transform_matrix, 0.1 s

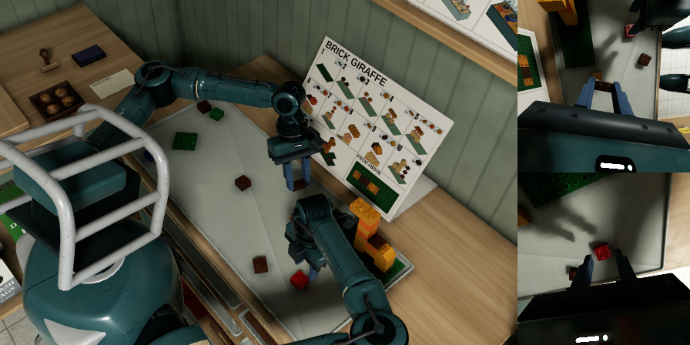R 425 -70 72, -1 0 -100, 3 -100 0, 39. L 507 80 164, -7 -33 -94, -98 20 1, 30. Base. Camera -1 -532 1140, 35 54 -77, 83 -55 -1
right matrix: 0.999 0.031 -0.009 0.425 0.031 -1.000 0.001 -0.070 -0.009 -0.002 -1.000 0.072; gripper: 0.039
left matrix: -0.190 -0.979 -0.075 0.507 -0.921 0.204 -0.332 0.080 0.340 0.006 -0.940 0.164; gripper: 0.030
base: 0.000 0.000 0.000

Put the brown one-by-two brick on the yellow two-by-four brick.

left matrix: -0.087 -0.996 -0.030 0.529 -0.935 0.092 -0.342 0.035 0.344 -0.002 -0.939 0.182; gripper: 0.000
